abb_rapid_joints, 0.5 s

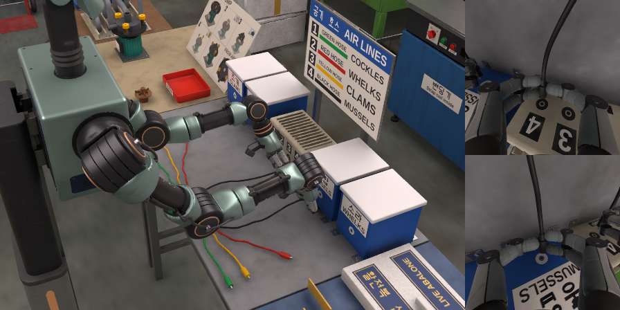R joints 31 -9 66 15 -78 -86, 644 -70 53, 29 40 -87, -3 91 41, 8, tips 0 -13 129, 12 10 131, -12 12 131. L joints 31 -11 66 9 -78 -85, 643 70 51, 28 -34 -90, 3 94 -34, 7, tips 0 13 130, 12 -10 130, -12 -12 132. Torso joints 821. Base. Camera -76 -1109 1202, 33 71 -62, 91 -42 0
T_ROB_R: MoveAbsJ [30.7,-8.9,65.7,15.1,-77.8,-85.8], vmax, fine, tool0;
T_ROB_R: g_MoveTo 7.6;
T_ROB_R: Set_thumb [0.0,-13.3,129.2];
T_ROB_R: Set_index [11.5,10.5,130.8];
T_ROB_R: Set_middle [-11.5,12.4,130.7];
T_ROB_L: MoveAbsJ [30.9,-10.8,65.8,9.2,-78.5,-85.4], vmax, fine, tool0;
T_ROB_L: g_MoveTo 6.9;
T_ROB_L: Set_thumb [0.0,13.5,129.8];
T_ROB_L: Set_index [11.5,-9.6,130.0];
T_ROB_L: Set_middle [-11.5,-11.5,131.8];
Set_torso [820.6];
Set_base [0.0,0.0,0.0];

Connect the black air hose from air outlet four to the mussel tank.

T_ROB_R: MoveAbsJ [30.7,-9.0,65.3,15.0,-77.3,-85.9], vmax, fine, tool0;
T_ROB_R: g_MoveTo 0.0;
T_ROB_R: Set_thumb [0.0,-1.3,121.8];
T_ROB_R: Set_index [11.5,0.9,125.3];
T_ROB_R: Set_middle [-11.5,1.4,125.7];
T_ROB_L: MoveAbsJ [30.8,-10.9,65.6,9.1,-78.2,-85.4], vmax, fine, tool0;
T_ROB_L: g_MoveTo 0.0;
T_ROB_L: Set_thumb [0.0,1.4,122.6];
T_ROB_L: Set_index [11.5,-1.5,125.7];
T_ROB_L: Set_middle [-11.5,1.3,124.7];
Set_base [0.1,-0.2,0.0];
